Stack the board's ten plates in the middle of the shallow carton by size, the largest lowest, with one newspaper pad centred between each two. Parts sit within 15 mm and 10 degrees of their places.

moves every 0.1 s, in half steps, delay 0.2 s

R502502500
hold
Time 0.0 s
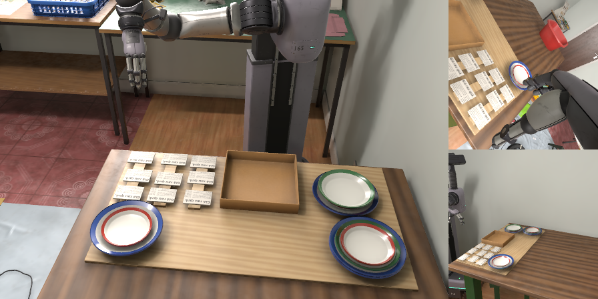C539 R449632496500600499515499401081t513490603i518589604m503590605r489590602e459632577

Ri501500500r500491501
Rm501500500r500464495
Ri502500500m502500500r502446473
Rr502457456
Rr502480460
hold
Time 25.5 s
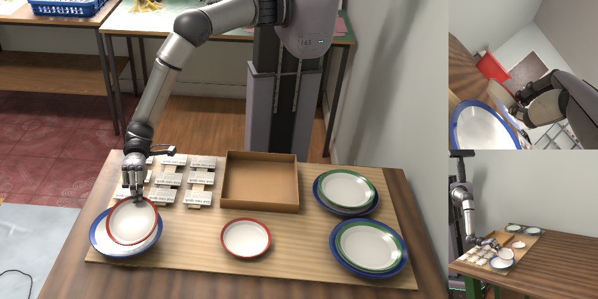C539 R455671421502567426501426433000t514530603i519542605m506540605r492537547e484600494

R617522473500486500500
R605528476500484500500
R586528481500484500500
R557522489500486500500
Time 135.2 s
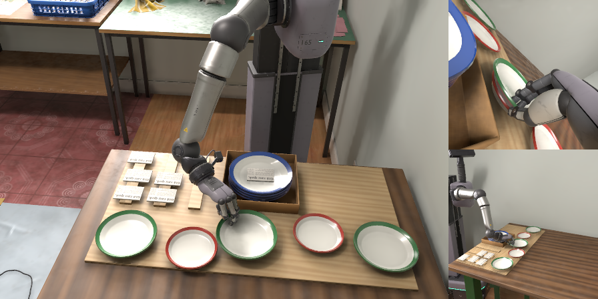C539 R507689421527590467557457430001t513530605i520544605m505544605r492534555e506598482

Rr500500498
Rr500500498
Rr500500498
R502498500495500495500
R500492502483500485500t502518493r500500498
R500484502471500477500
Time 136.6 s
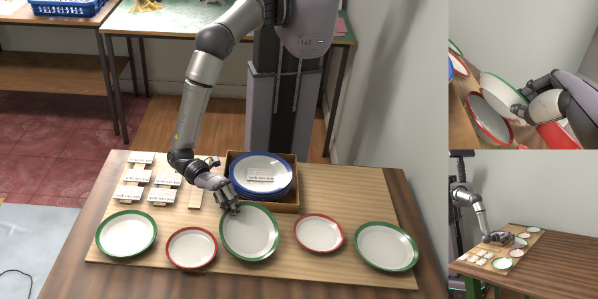C539 R508678420548564440540423450000t512534603i519545605m504544606r492535547e497605486

R521448579i498490496r500501500
R526450603
R529458617
R530468623
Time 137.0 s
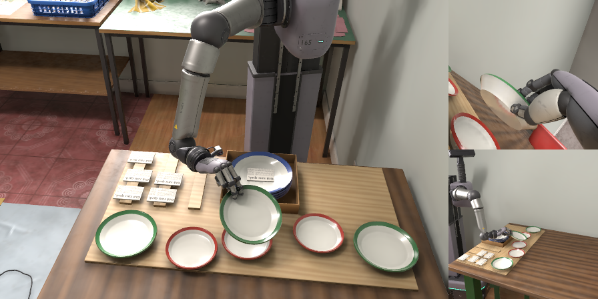C539 R510669426551557436536418455000t512534603i519545605m502543605r492536547e494596488

R530478625t501514494m503489493
R531488626
R531496626e472488524
R528506615e459502528
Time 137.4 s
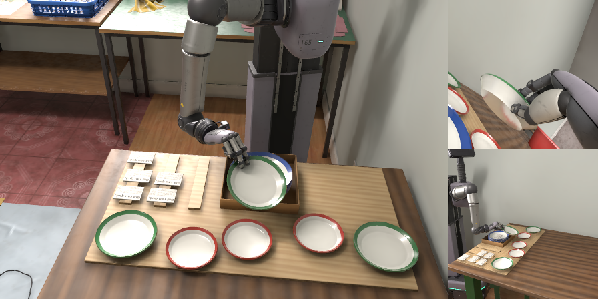C539 R515662446551557436536418455000t512534603i519545605m501543605r492536547e493585491

R524514593e461516522
R516516564e476520511
R511514537e487516505
Rt500514494i498490495m503489493
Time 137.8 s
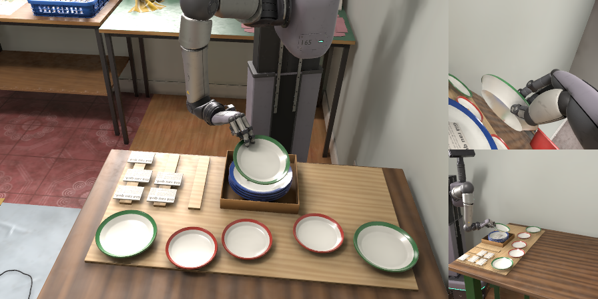C539 R519662465551557436536418455000t512534603i519545605m501543605r492536547e488584495

hold
hold
Rm501490494
R500504500
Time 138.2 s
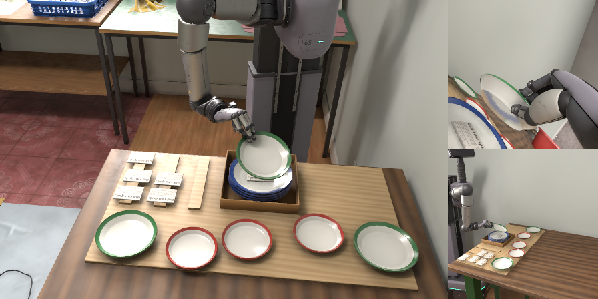C539 R521664469551557436536418455000t512534603i518545605m504543605r492536547e486586496

R502520500
R502538502t500513495m498491495
R502550502
R502550502500498502500
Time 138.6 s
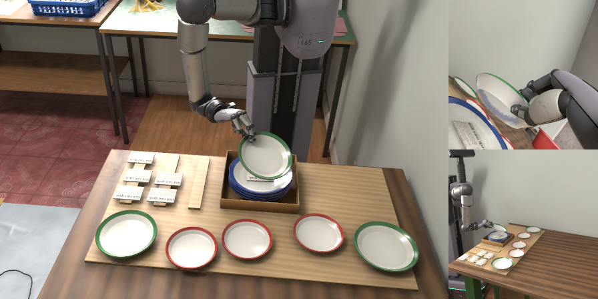C539 R521664469551557436536418455000t512533603i518544604m507543605r492536547e486587496

R500546502512498510500
R499540504524500520500
R499530504534500528500i500491496m497490494
R499524504537500532500
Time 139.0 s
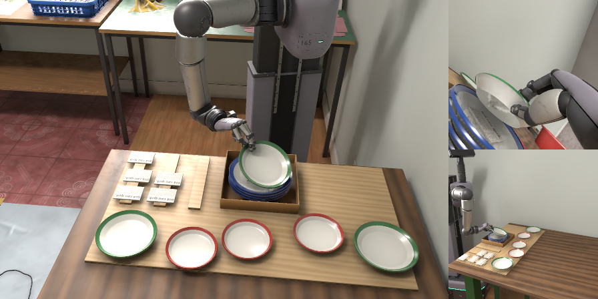C539 R521672469551559437537419454000t512533603i518544604m507544605r492536547e485594495

R500518502537500532500
R500516500539500531500t500511496i498495498m498492496
R502514500539500531500t500504499i499499500m500498499
R502512500537500532500t500500499i500501500m501501500
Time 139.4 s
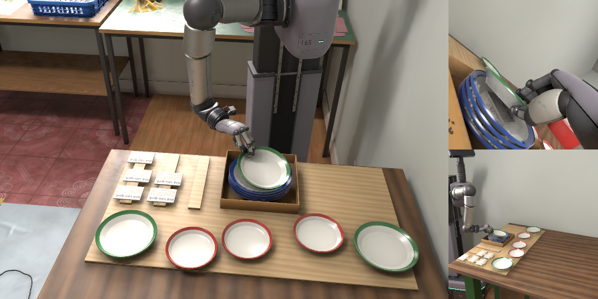C539 R520678470540578451549437440000t512532604i520543604m506543605r492536547e492587492

R502508500525502524500t500499499i500503500m501503500
Rt500498499i500504500m501504500
Rt500497500i500505500m501505500
R500502500502500500500t500495500i500507500m500508500r500499504
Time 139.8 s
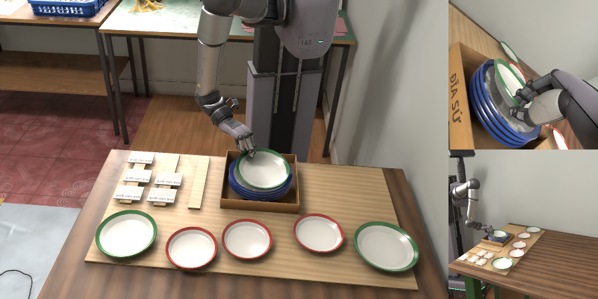C539 R520680471525592469558460429002t512530604i520544604m506544605r492536547e502578490

Rt501494501i500506501r500497505
Rt501495501m499504500r500498505
Rt501496501r500499505
hold
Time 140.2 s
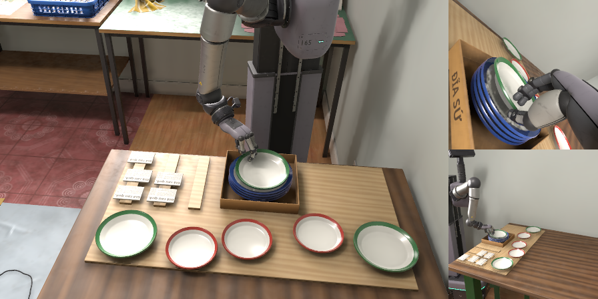C539 R520680471524593471558462428015t512524604i519551604m507552605r492535550e504577490

R500500502r500500503
R493498507t501499500
R486496513
R485492517
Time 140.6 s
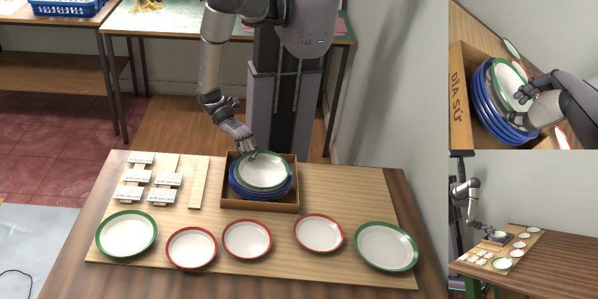C539 R520680471524593471558462428019t513522605i519553605m506553605r492534555e504577490

R487490517t500499500m499500500
R490478514
R491466508500500502500t499495500i501505500m500505500
R477464507507510505500t499488500i501514500m500513500
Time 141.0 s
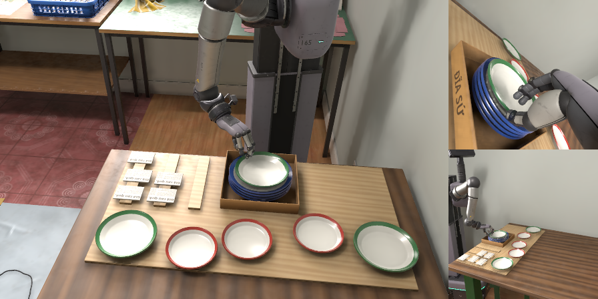C539 R518679473524593471558462428018t513522604i519553605m506553605r492534555e503576490

R455472509514520510500t499481500i500521500m500520500
R421484511519530513500t500485500i500517500m500517500
R391492515521532516500
R373498518523534516500
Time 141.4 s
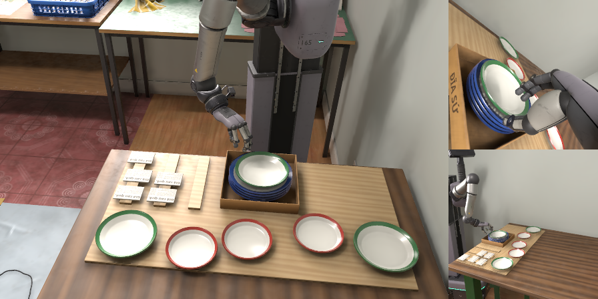C539 R514673474521594473556466424041t512511605i520566605m505565605r492534555e505570493

R365502520525534513500
R365508520525534512500i500501500m500501500
R365514518525534512500
R363520518524534510500
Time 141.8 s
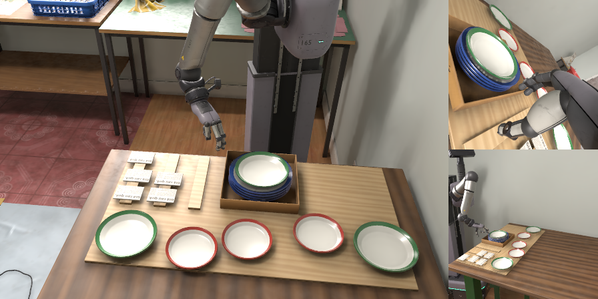C539 R494672477508598483542481411060t513503605i520575605m505575605r492534555e505567495

R363524518522534508500
R365526520515534505500
R366528522509536504500
R366532524504536501500
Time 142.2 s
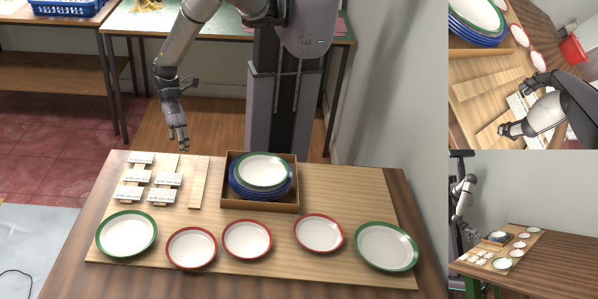C539 R471675481502600496525495403061t513502604i520576605m505576605r492534555e500571494

R370534523500534502500
R386532520500534502500
R411526515500532502500
R447516508498524502500
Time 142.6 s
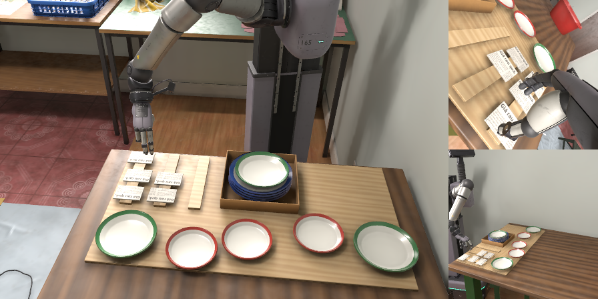C539 R448680485501600500505500400061t513502604i520576605m505576605r492534555e489580496

R476508505498514502500
hold
R500502500
hold
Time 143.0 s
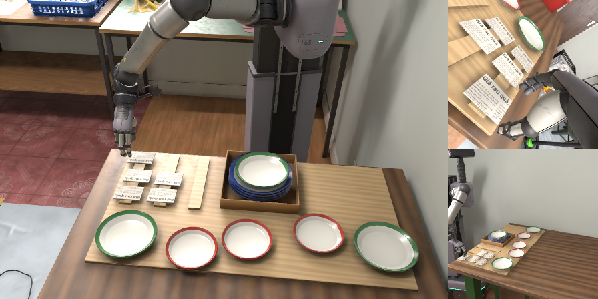C539 R436683487500600500490500401061t513502604i520576605m505576605r492534555e483585499

R502502500500500500500
hold
R502512500
R502534500
R502550500
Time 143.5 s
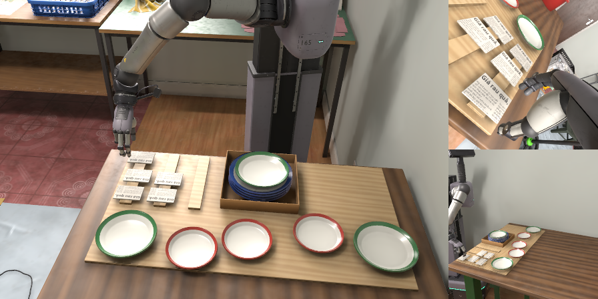C539 R436683487500600500489500401061t513502604i520576605m505576605r492534555e483585499

R504552501e478528510
R506540501t500505500i500495500m500495500e482522510
R506524501e487510509
Rt500505500i500495500m500495500
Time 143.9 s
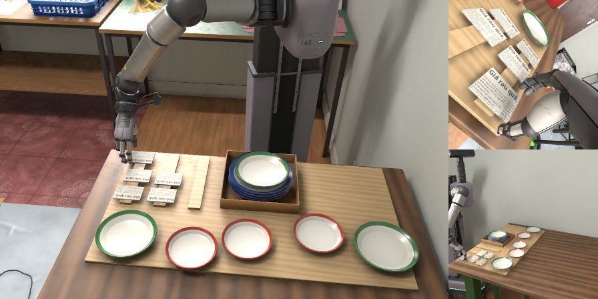C539 R436690487500600500489500401060t513502605i520575605m505576605r492534555e481589500

Rt500505500i500495500m500495500
Rt500504500m500496500
Rt500501500i500499500m500499500
Rt500503500i500499500r500500499
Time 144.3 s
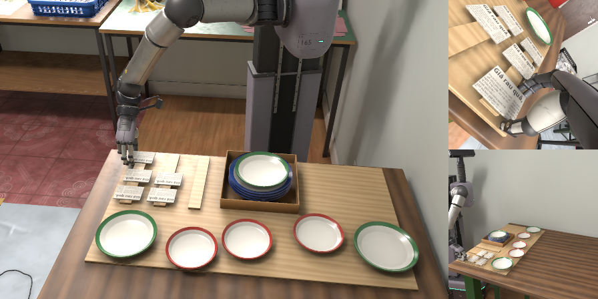C539 R437692486500600500489500401048t513508605i520569605m505569605r492534555e479590501

Rr500500498
R500500500t500504500m500498500
R500494500i500498500r500500498
R500484500r500500498
R502464500
R504448499
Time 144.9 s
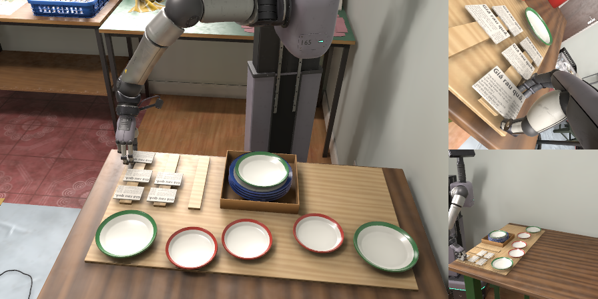C539 R437692486500600500489500401047t513509605i520569605m505569605r492534553e479590501

R520450486500500502500
R539462472
R566470453501500504500
R591472442501500504500
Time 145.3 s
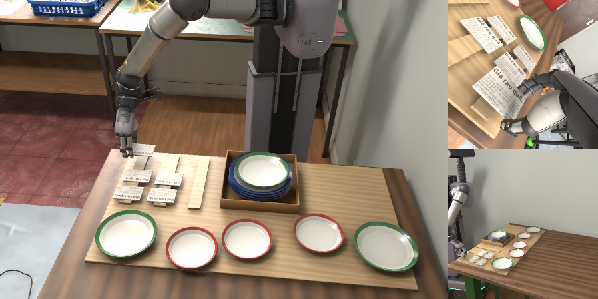C539 R438684485500600500489500401047t513509605i520569605m505569605r492534552e483585499

R610470436501500504500
R620472438501500504500
R624474444501500504500
R627476449501498504500
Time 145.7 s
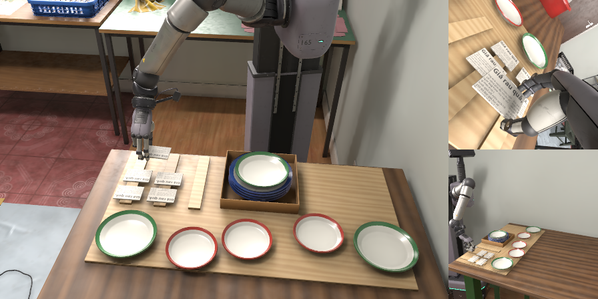C539 R453679476497600500489500401047t513509605i520569605m505569605r492534552e494577494

R628478455501498504500
R631482460501498504500
R634484464501500504500
R634486468501500504500
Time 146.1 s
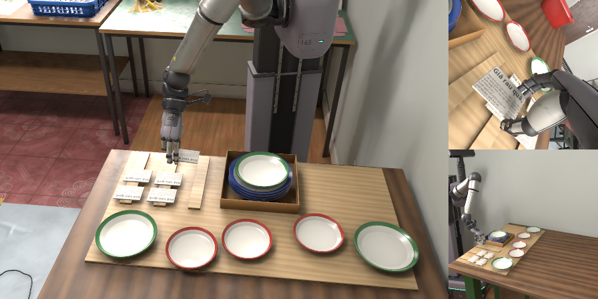C539 R473675467495600500490500401047t513509605i520569605m505569605r492534552e511569491

R635490474501500504500
R637492480501500504500
R638498486501500504500
R635502492501500504500e611492538
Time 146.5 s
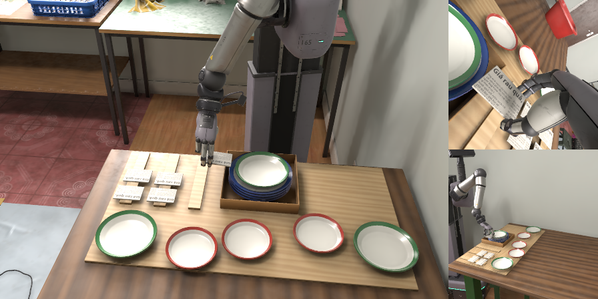C539 R496672461492600500489500401047t513509605i520569605m505569605r492534552e531564492

R618504500501500504500e583492537
R593506506501498504500e557490532
R556506505e532494520
Re516498509
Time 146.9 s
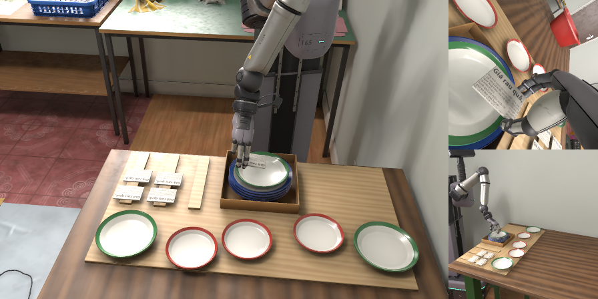C539 R517672460489599501489500401047t513509605i520569605m505569605r492534552e550563497

R508504500500500500500e503498504
R502502502e500498500
Re498498500
hold
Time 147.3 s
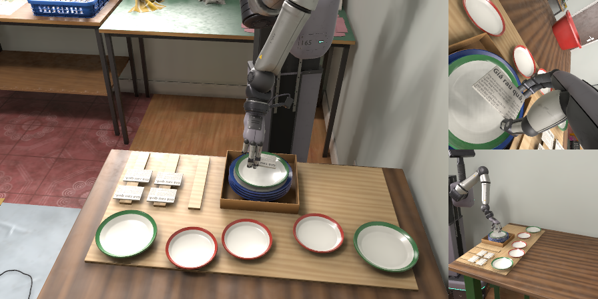C539 R522673460488599501490500401047t513509605i520569605m505569605r492534552e554563500

R500514500e496508491
R500536500e491524475
R500552500e487536464
R500554500t501504500i499498500e487538464
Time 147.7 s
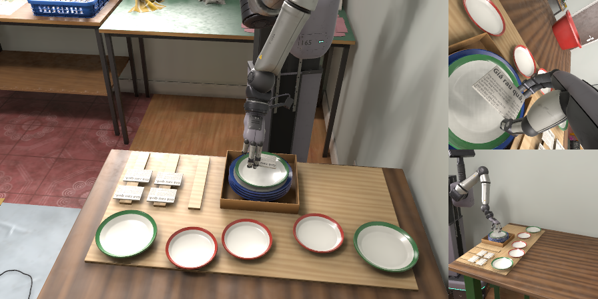C539 R522673461488599501490500401047t513509605i520569605m505569605r492534552e554563500

R500542500500500502500t501502500i500499500m500499500e486530472
R500526500t500501500i501500500m500499500e486516482
R502514500t500499500i500501500m500501500e488506490
Rt499497500i500503500m500503500
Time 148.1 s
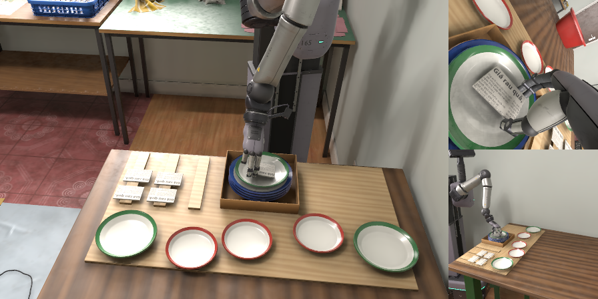C539 R522681461488599501490500401048t513509605i520569605m505569605r492534552e552569494

hold
Ri500503500m500503500
Rr500500502
Rr500500503
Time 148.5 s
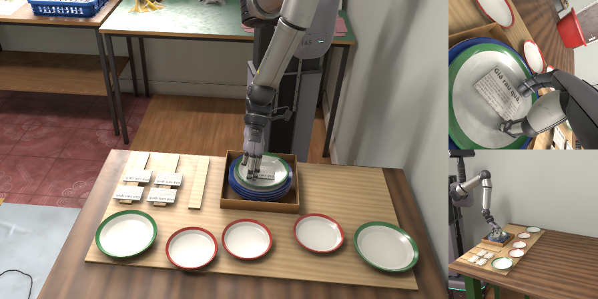C539 R522682460488599501490500401054t512506605i520572605m505572605r492534552e550569493

R500500502
R500486502e487482509
R500470500t500503500i500497500m500497500r500500501e475464517
R505460483494488499500t500511500i500489500m500488500
R515458462489476496500t500511500i500488500m500488500
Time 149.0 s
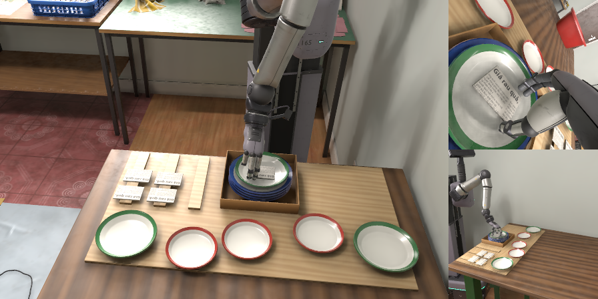C539 R522681461488599501490500401054t512506605i520573605m505573605r492534555e550569493

R539464437483466495500t500511500i500488500m500488500
R562468419482462493500t500510500i500494500m500495500
R583476411482460493500t500509500i500494500m500495500
R594484408482458491500t500504500i500495500m500495500
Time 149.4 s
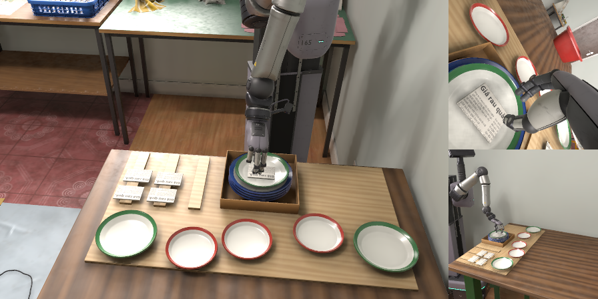C539 R526674454490599493503494400029t512517605i520559606m505559605r492534555e544563496

R603494413482460491500t500501499i499498499m500498499
R608502418482460489500t500504499i499497499m500497499r500500499
R611510423484460489500t500502500r499500500
R614514427483460487500t500503500i500498500r500500499
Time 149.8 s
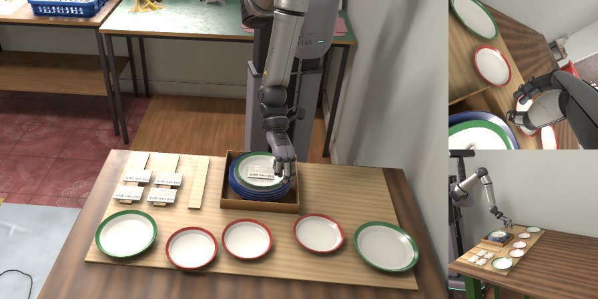C539 R541671438497598482525483405019t512523604i520555605m505555605r492534555e542563495

R615522431485460487500r500500498
R616528435485460485500t500499500i500501501m500500501r500500501
R617538441485460485500t500499500r500500501
R614546449487460484500e499590462
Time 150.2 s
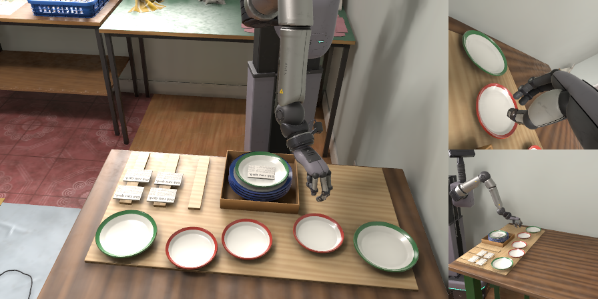C539 R561673425509596474545473415014t513526604i520553605m505553605r492534554e542571489

R599548463487460484500e493594465
R577544475489460484500e486586472
R546530487491470487500
hold
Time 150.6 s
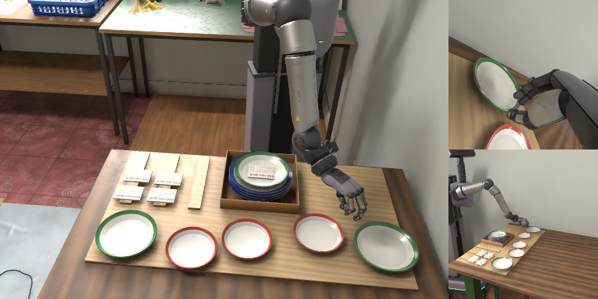C539 R579680417523593470560462430016t512525604i519554606m505553606r491534555e541585483

hold
hold
hold
hold
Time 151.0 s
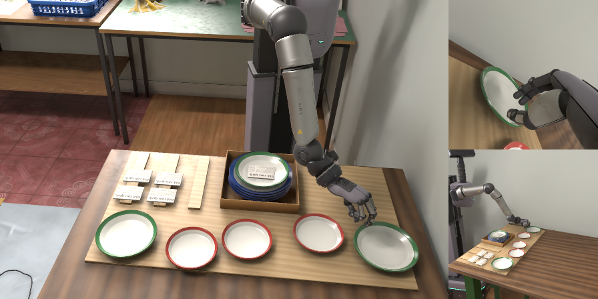C539 R584683416530591471566458437016t512525604i519554606m505553606r491534555e539592480

hold
hold
R498504502
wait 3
R500522500
R502542500
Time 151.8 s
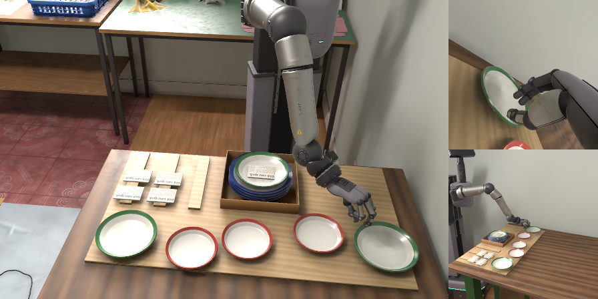C539 R584683416530591471566458437016t512525604i519554606m505553606r491534555e539593480

R502552500
R504546497
R507532495
R513520491t500504500i500495500m500495500
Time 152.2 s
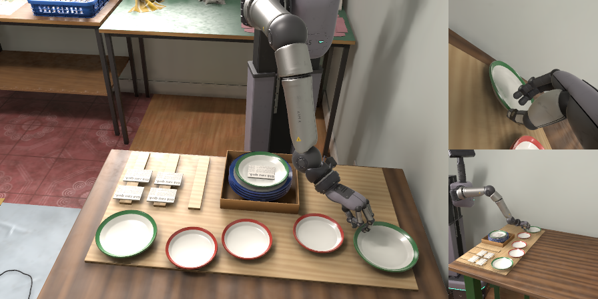C539 R584689416530591471566458437016t512525604i519554606m505553606r491534555e540597480

R514512489i500494500m500494500
R512506489t500504500i500494499
R507504493t500504500i500493499m500494499
Rt500498501i500494500m500494500
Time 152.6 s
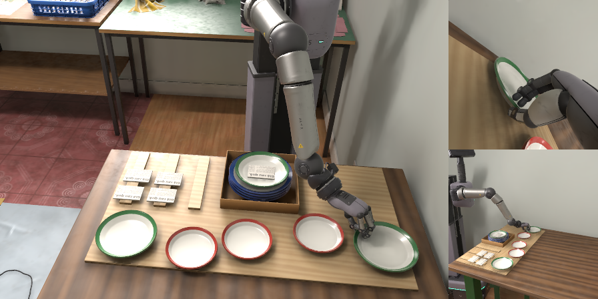C539 R585692414530591471566458437008t513529604i520550606m505549606r491534555e541602479

Rt500498500m500499500
R502504500t500504499i500499499m500498499
Rt501513496i499497498m499496497r500500499
Rt502520493i498494497m499492496r500500497
